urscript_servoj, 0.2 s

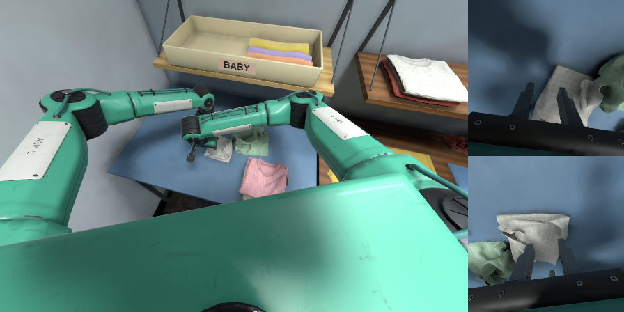R joints 70 10 -97 94 55 -93 108, 536 22 73, 23 -20 -95, 36 93 -11, 36. L joints 81 12 -108 73 90 -68 -143, 634 6 62, -3 -4 -100, -42 -90 5, 36. Torso joints 672. Base. Camera 122 -12 686, 49 -9 -87, -18 -98 0
servoj([1.2217, 0.1729, -1.6883, 1.6393, 0.9592, -1.6198, 1.8798]) # right
rq_move(171) # right
servoj([1.4182, 0.2038, -1.8788, 1.2699, 1.5638, -1.1784, -2.4966]) # left
rq_move(171) # left
set_torso([0.672])
set_base([0.000, 0.000, 0.0000])

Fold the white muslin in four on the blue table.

servoj([1.1893, 0.1306, -1.6764, 1.5651, 0.9305, -1.6105, 1.9527]) # right
servoj([1.3987, 0.1830, -1.8804, 1.2484, 1.5486, -1.1689, -2.5957]) # left
set_base([0.000, 0.000, 0.0004])
